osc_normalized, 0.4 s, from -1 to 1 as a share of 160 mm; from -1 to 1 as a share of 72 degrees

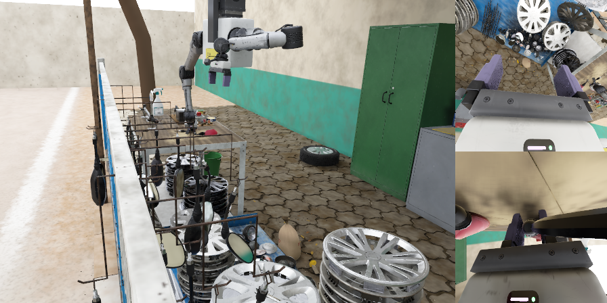R -58 -543 904, -36 -47 -80, 81 -59 -1, 29. L 328 398 1396, 8 -2 -100, 11 -99 3, 94. Base. Camera 1296 1820 1584, -56 -77 -30, -81 58 2

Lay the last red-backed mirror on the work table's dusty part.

[0.002, 0.004, -0.041, 0.003, 0.002, 0.000, -0.01, 0.000, 0.000, 0.000, 0.000, 0.000, 0.000, -1.00, 0.000, 0.000, 0.000]
